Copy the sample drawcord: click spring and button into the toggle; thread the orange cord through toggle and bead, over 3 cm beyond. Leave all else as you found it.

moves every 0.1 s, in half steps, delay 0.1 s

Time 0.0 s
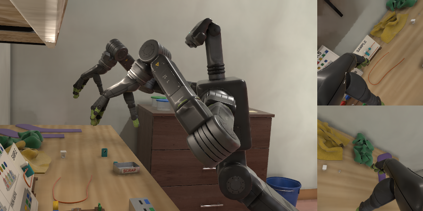C507 R428538629500600500401500510096t515488623i521606624m504606625r487607622l472604602e486523690 L469543513500600500599500490096t515512623i521394624m504394625r487393622l472396602e532542461

R502498502 L502498502
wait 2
L499500504
L495504507502498500500e496502501
L492506509e491504503
L492508511502498500500e491504503
L490510513502498500500e491502503
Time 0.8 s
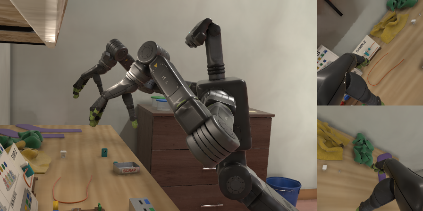C507 R428538629500600500401500510096t515488623i521606624m504606625r487607622l472604602e486523690 L468544514500600501600500491096t515512623i521394624m504394625r487393622l472396602e531542461

L488512514502496498500e488504502
L485514516e488502502
L483516517504496501500e487504504
L481518519504496501500e487502504
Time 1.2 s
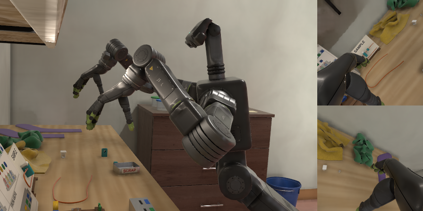C507 R428538629500600500401500510096t515488623i521606624m504606625r487607622l472604602e486523690 L465547516501600502600499493096t515512623i521394624m504394625r487393622l472396602e529542461

L480520523e483500505
L480520523502498500500
L482522525502496498500e481500503
L480522525502496498500e479498505
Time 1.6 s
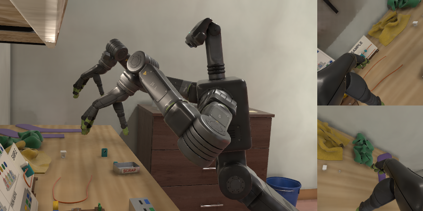C507 R428538629500600500401500510096t515488623i521606624m504606625r487607622l472604602e486523690 L460552521502600505600499495096t515512623i521394624m504394625r487393622l472396602e525542462

L479522527502496500500e481498503
L481526527e483494505
L484526526500496500500e486490502
L484526524e485488504
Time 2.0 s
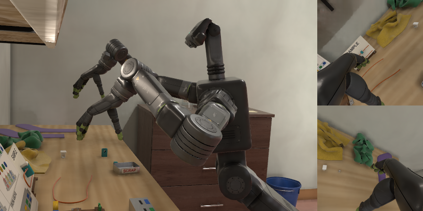C507 R428538629500600500401500510096t515488623i521606624m504606625r487607622l472604602e486523690 L456558526502600506600498497096t515512623i521394624m504394625r487393622l472396602e521541463

L484526522500496502500e488490502
L486526522e485490506
L489526520498498502500e485488504
L489524516498498502500e489486502
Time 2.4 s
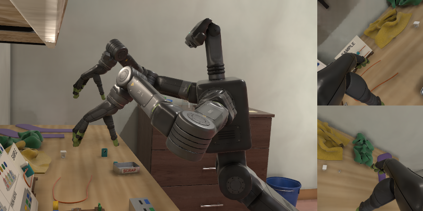C507 R428538629500600500401500510096t515488623i521606624m504606625r487607622l472604602e486523690 L453564530502600506600498500096t515512623i521394624m504394625r487393622l472396602e518539464

L491524515498498502500e489484504
L492522513498496502500e487484506
L492522511e489488504
L494520509498498502500e491488503
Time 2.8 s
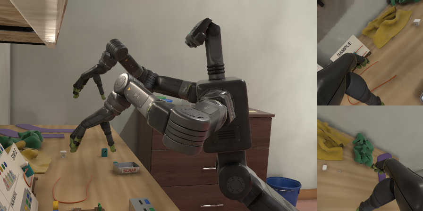C507 R428538629500600500401500510096t515488623i521606624m504606625r487607622l472604602e486523690 L450569532501600504600499502096t515512623i521394624m504394625r487393622l472396602e515536465

L497518506496498499500e491486503
L497516504496498501500e493486503
L497514504498498502500e496488501
L500512502498498502500e498490500
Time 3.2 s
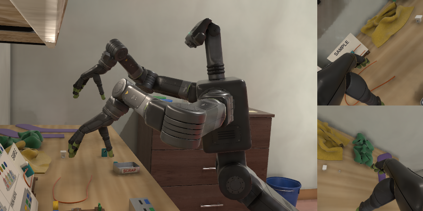C507 R428538629500600500401500510096t515488623i521606624m504606625r487607622l472604602e486523690 L449573533500600502600500503096t515512623i521394624m504394625r487393622l472396602e514533465

L500510502e498492500
L500506502e498494502
L500506500498498500500e496494501
L500502500
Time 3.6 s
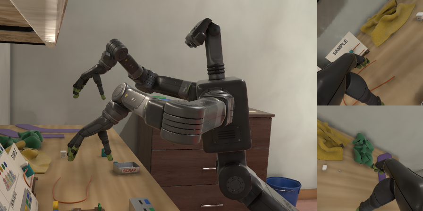C507 R428538629500600500401500510096t515488623i521606624m504606625r487607622l472604602e486523690 L449576533500600501600500504096t515512623i521394624m504394625r487393622l472396602e514532466

hold
hold
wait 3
L504496503
hold
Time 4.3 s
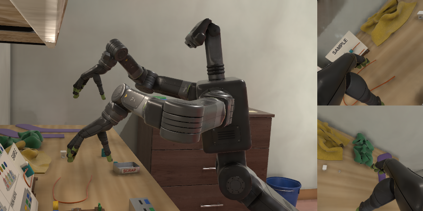C507 R428538629500600500401500510096t515488623i521606624m504606625r487607622l472604602e486523690 L448576533500600500600500505096t515512623i521394624m504394625r487393622l472396602e513532466

L504496503
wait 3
Ri499500500m500496500
Ri497500500m500476497r500484501l500495502
Ri496500500m501449480r500456492l502471507
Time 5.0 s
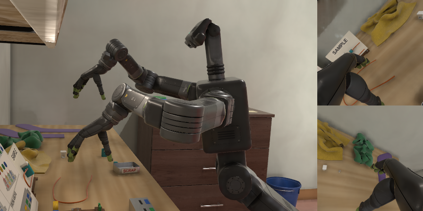C507 R428538629500600500401500510096t515488623i520606624m504598625r487603622l472603603e486523690 L449576533500600500600500505096t515512623i521394624m504394625r487393622l472396602e513532466

Ri495500500m502445456r502438465l506442491
Rm502466457r503452448l507442463
Rm501488473r502479458l505467455
Rl501492470
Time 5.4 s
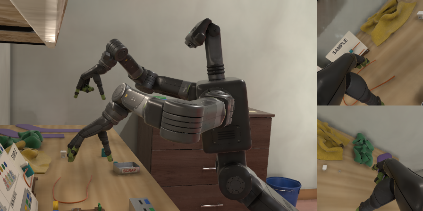C507 R428538629500600500401500510072t515488623i515605624m506545579r490540574l479538573e486523690 L449576533500600500600500505096t515512623i521394624m504394625r487393622l472396602e513532466

Rm500499495r500500495l500500490
Rr500500498l501500498
Rr500500498l501500498
Rr500500498
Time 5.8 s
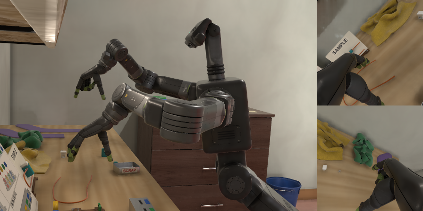C507 R428538629500600500401500510072t515488623i515605624m506544575r490540568l479538562e486523690 L449576533500600500600500505096t515512623i521394624m504394625r487393622l472396602e513532466

Rr500500498l500500498 Lm500502500
Rl500500498 Li498500500m500519499r500511501l500502501
Rr500501499 Li496500500m500544485r500542494l502524507
Li495500500m501555462r502563467l506554496
Rl500501499 Lm502541456r503551448l507561468
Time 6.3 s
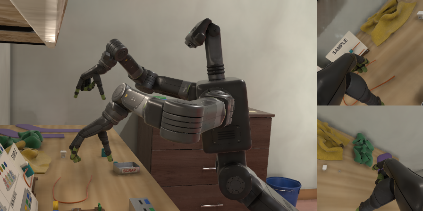C507 R428538629500600500401500510072t515488623i515605624m506544575r490540567l479538561e486523690 L449576533500600500600500505080t515512623i517394624m504439609r488437614l474423609e513532466

Li498500500m502518469l505539455
Lm501504487l501511465
Lm500501494l500499484
Lm500500495r500499495l500499494
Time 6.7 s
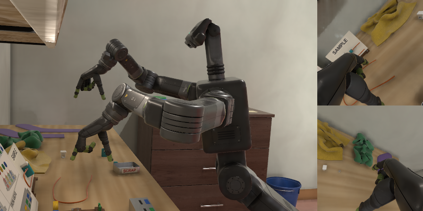C507 R428538629500600500401500510072t515488623i515605624m506544575r490540566l479539560e486523690 L449576533500600500600500505072t515512623i516395624m506456578r490460571l478461563e513532466

Ll501500497
hold
Lr500500499
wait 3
R502502500t500505502i500489502 Lt500495501i500505501
R500506498t500511502i500483500 L502498502t500489501i500510501
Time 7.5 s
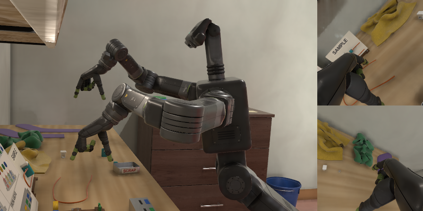C507 R428538629500600500401500510072t515488623i515605624m506544575r490540566l479539560e486523690 L449576533500600500600500505072t515512623i515395624m506456574r490460566l479461560e513532466

R495514495500502500500t500511501i500484496 L502500502t500488501i500511501
R491520494500504502500t500511500i500488490 L502502502t500489500i500513496
R487530492500506502500t500509496i501489484 L502504500t500490494i500513488
R486536490500506502500t500510489i501490487 L502506500t500488487i500514483
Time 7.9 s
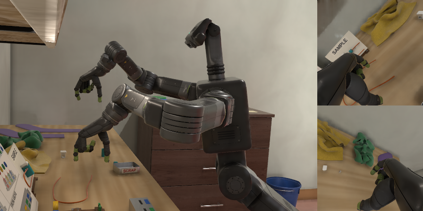C507 R427542627500600500401500512047t515502625i515583618m506544575r490540566l479539560e485525689 L449576533500600500600500505049t515498624i516412623m506456574r490460566l479461560e513532466

R480544487500508502500t500512483i501490493 L502508500t501489483i501510487
R478548484500508502500t500510486i501490499 L502508502t501491488i501510494
R477552482500508502500t501511492i501489500 L502510502t501489494i501510499
R477552482500508502500t501510497i501495500 L502512502t500490498i501512500
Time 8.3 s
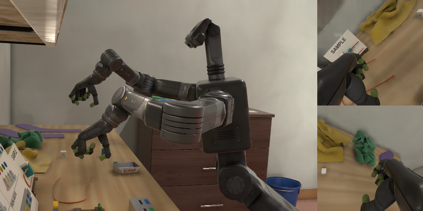C507 R422551624499600500402499517026t516516608i517570608m506544575r490540566l479539560e483530686 L449578533500600500600500505027t517484608i516427608m506456574r490460566l479461560e513532466

R476552484500508502500t501510499i500496500 L504514503t501489499i501505500
R478552484500508502500t501507500i500499500 L504514503t501492499i501505499
R478552484502508502500t500497500i501496499m500500499r500500499l500500499 L502514500500500502500i501503500
R477552482502508502500t500497500i500499500m501500500l501500500 L502514500t500498500i500501500
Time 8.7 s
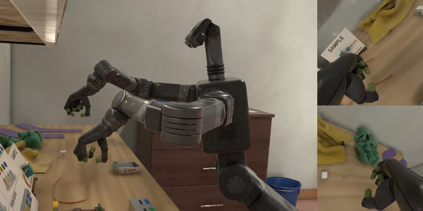C507 R417562620498600500403498523012t517527607i517565608m506544574r490540566l479539560e481534681 L449582533500600500600500505010t517471606i518435608m506456574r490460566l479461560e514533466

R477552482500508502500t500502500i500499500m500500501 L502514502t499503499i500503499m500500499r500500499l500500499
R477552482500510502500t501504500m500500501 L502512502t500502500i500501500m500500501
R476552484500510502500t501505500 L502510502t500499500m500500501
R478550484499508504500t500501499i500499499m500500499 L502510500t500498500i500502500m500500499
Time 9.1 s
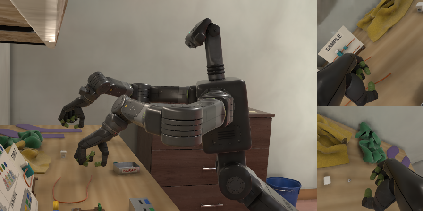C507 R412573616497600501404497529011t517527607i518564608m506543575r490540566l479539560e479539675 L449585533500600500600500505010t517472606i518437608m506457574r490460566l479461559e514534466

R480546485499506504500t500503498i501496498m500500497r500500498l500500498 L502508502t500499500i500501500m500499500r500500501
R482540487500506502500t500501500i500501500m500500499r500500501l499500500e497526469 L502506502t500499500m500500501
R486534490500506502500i500501500m500500501r500500501 L502504502t500497499i500503499m500500499r500500499l500500499
R489526492500504502500l500500501 Lt500499500i500500499m500501500r499500500l500500501
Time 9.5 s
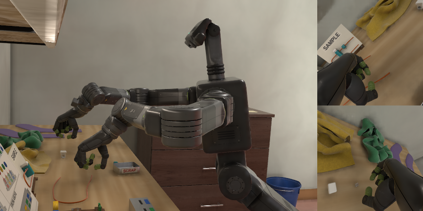C507 R407583613496600501406496534008t518530606i518563607m506543573r490540565l478539559e478544669 L448587533500600500600500505007t517470606i518438608m506456574r490460566l479461559e514534466

R495516495500504502500 L502502502500502500500t500499500i500499500l500500501
R496508497 Lm500500501r500500501
hold
R502500500500500500500
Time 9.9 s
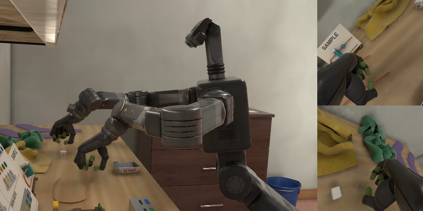C507 R405587612496600501407495536009t518530607i518564607m506543574r490540566l478539560e478545667 L448588533500600500600500504006t517468606i518438608m506457574r490460566l479461560e514535466

hold
R502498502
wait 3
R504494503
hold
hold
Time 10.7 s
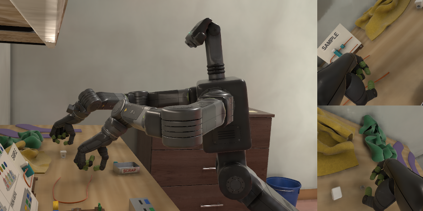C507 R406587612496600501407495536009t518530607i518564607m506543574r490540566l478539560e478545667 L448588533500600500600500504006t517468606i518438608m506457574r490460566l479461560e514535466

hold
R502508502 L502506500
R502520500 L502514500498498500500
R502532500 L502522498
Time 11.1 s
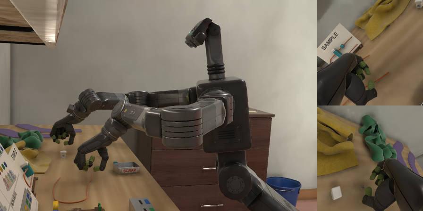C507 R406588612496600501407495536009t518530607i518564607m506543574r490540566l478539560e478546667 L449589533500600500600500505006t517468606i518438608m506457574r490460566l479461560e513535466

R502534500t500503500i500498501 L502524500
R502530502t500505500i500496501 L504524499
R502520502i500495500 L502518500t500498500i500503500
R502510500i501494500 L502514500t500495500i500505500
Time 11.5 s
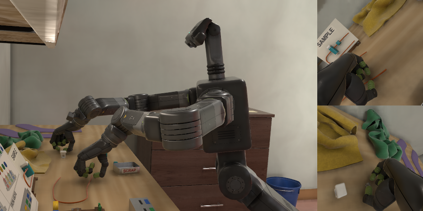C507 R406595612496600501407495536003t518533607i518561608m506543574r490540566l478539560e479549667 L449594533500600499600500505005t517468606i518438608m506457574r490460566l479461560e513536466

Rt500502500i501495500 L502510502
R502498500i501495500 L502504502i500505500
Rt500502500i501495500 Li500505500
Rt500499499i500498499 Lt500499500
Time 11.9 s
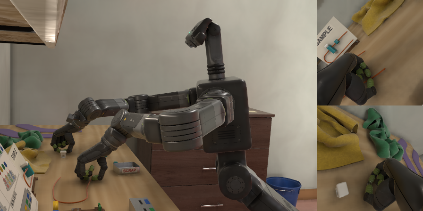C507 R406595612496600501407495536000t517535607i519555609m506543574r490540566l478539560e479549667 L448596533500600499600500505000t517463606i519444608m506457574r490460566l479461560e513537466

Rt500502497i500497497m500500497r500500497l501500498 Lt500498500i500504500
Lt500498500i500504500
Rt501505498i501496498m500500497r500500497l501500497 Lt500496500
Rm500500497r500500497 Lt500496500i500502500
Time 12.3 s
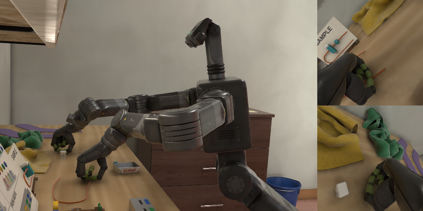C507 R406595612496600501407496536000t517535605i519554607m506544571r490540563l479539557e479549667 L448596533500600499600500505000t517461606i519448607m506457574r490460566l479461560e513537466

R502496502m500500497r500500497l500500498 Lt500496500i500504500
R502490502m500500497r500500497l500500498 L504502501t500495499
R502482502 Lt500498498i500501499
R502470502m500500497r500501497l500501498 Lt501495497i501504497m500500498r500500498l500500498
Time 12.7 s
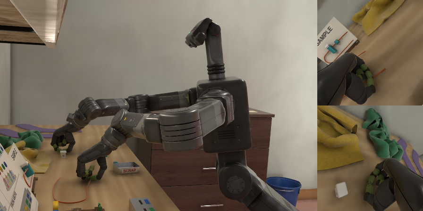C507 R406594612496600501407495536000t518535606i519554608m506544568r490540560l479539555e479548667 L448595533500600500600500505000t517460607i519448608m506457574r490460566l479461560e513537466

R502462502 L504502501i501505497m500500497r500500497l501500497
R502464500 L504494501m500500497
R502474500m500501498r500501499l500501499 L504486501m500500497r500500497l501499497
L502472502m500500497r500500497
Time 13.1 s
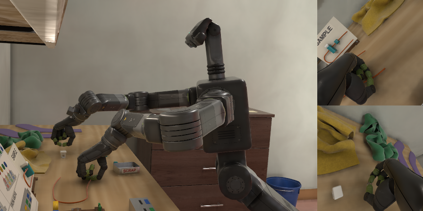C507 R406588612496600501407495536000t518535606i519554608m507544565r490541558l478541553e478545667 L449595533500600499600500505000t517461607i519448608m506457571r490460563l479461557e513537466

L502460502m500500497r500500497l500500498
L502464502m500500497r500500497l500500498
L502474502m500500497l500500498
L502486502m500500497r500499498l500499498
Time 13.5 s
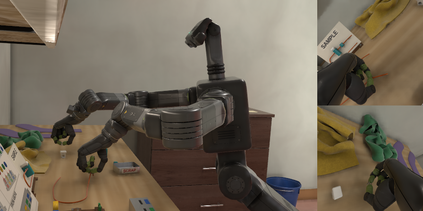C507 R406587612496600501407495536000t518535606i519554608m507545564r490542558l478541553e478545667 L449589533500600499600500505000t517461607i519448608m507456567r490460560l479460554e514535466

Lm500499498
Lr500499499l500499499
Lm500499499r499499499
hold
R508496501500496500500 Lr500499499
R518494499500490500500 Lr500499499
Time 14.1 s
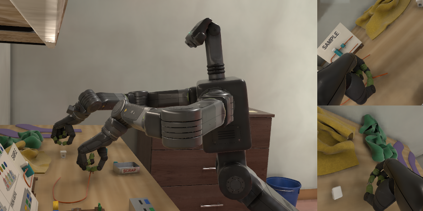C507 R406587612496600501406496535000t518535606i519554608m506545564r490542558l478541553e478545668 L448588533500600499600500505000t517461607i519448608m507455564r490458558l478459552e514535466

R537494498500482500500
R557492497500474500500e513510545
R569492497500468500500e516512553
R574490496500464500500e518508554
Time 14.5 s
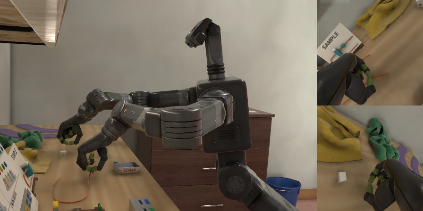C507 R416586611495600501402495519000t518535606i519554608m507545564r490542558l478541553e481546676 L449588533500600499600500505000t517461607i519448608m507455564r490458557l478459552e513535466

R576490494500462498500
R576488494498462498500
R574490494498464498500
R576490494500462500500
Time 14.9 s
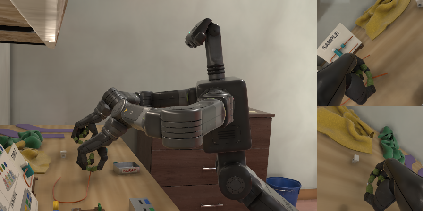C507 R431585610496600500400496493000t518535606i519554608m507545564r490542558l478541553e485547687 L449588533500600499600500505000t517461607i519448608m507455564r490458557l478459552e514535466

R576490494500462500500
R574490496500464498500
R561494496498470498500
R545502497498478498500
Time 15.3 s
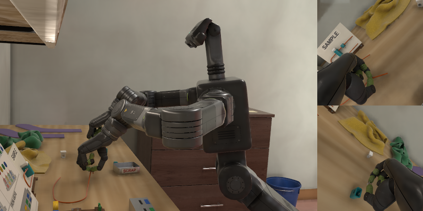C507 R445583608496600499405495468000t518535606i519554608m507545564r490542558l478541553e488546694 L449588533500600499600500505000t517461607i519448608m507455564r490458557l478459552e514535466

R527512498500488500500
R512516500
R504512501
R500504502
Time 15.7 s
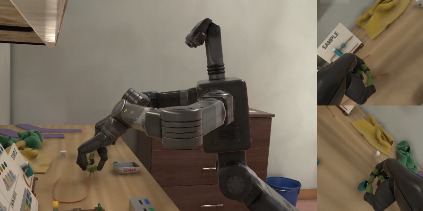C507 R448586608496600499407496463000t518535606i519554608m507545564r490542558l478541553e490548695 L448588533500600499600500505000t517461607i519448608m507455564r490458557l478459552e514535466

hold
R502498502
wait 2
R500500500
R500502500498500500500
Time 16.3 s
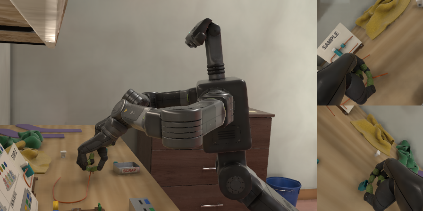C507 R448586608496600499407496463000t518535606i519554608m506545564r490542558l478541553e490548695 L449588533500600499600500505000t517461607i519448608m507455564r490458557l478459552e514535466

R500504498
R502504500
R502504500
R502504502
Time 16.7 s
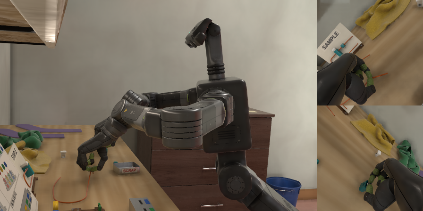C507 R448587607496600498407495463000t518535606i519554608m507545564r490542558l478541553e490549695 L449588533500600499600500505000t517461607i519448608m507455564r490458557l478459552e514535466

hold
Rt501502499i500497498
Rt500501500i500499500
Rt500499500i500501500
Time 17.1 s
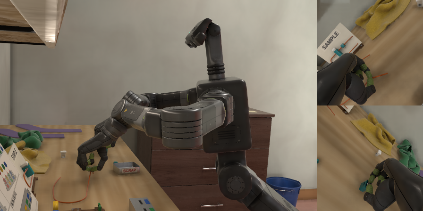C507 R448588607496600498407496463000t518535606i519554608m507545564r490542558l478541553e490549695 L449588533500600499600500505000t517461607i519448608m507455564r490458557l478459552e514535466

Rt500499500
Rt500498500i500502499
Rt500497500i500503500
Rt500496500i500504500
